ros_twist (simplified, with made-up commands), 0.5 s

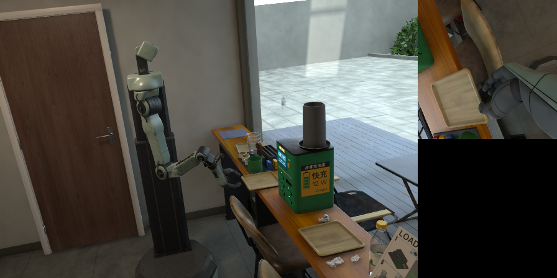R 342 429 43, -30 88 -38, 42 -23 -87, 32, tips 20 31 149, 31 82 150, 8 82 150, -13 48 80. Base. Camera 2092 13 881, -94 15 -31, 19 98 -11

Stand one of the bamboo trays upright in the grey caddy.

twist: {linear: {x: 0.005, y: 0.002, z: -0.039}, angular: {x: -0.07, y: 0.41, z: -0.66}}
gripper: {position: 0.032}
thumb: {thumb_x: 0.000, thumb_y: 0.000, thumb_z: 0.000}
index: {index_x: 0.000, index_y: 0.000, index_z: 0.000}
middle: {middle_x: 0.000, middle_y: 0.000, middle_z: 0.000}
ring: {ring_x: 0.000, ring_y: 0.000, ring_z: 0.000}
cmd_vel: {linear: {x: 0.000, y: 0.000}, angular: {z: 0.000}}
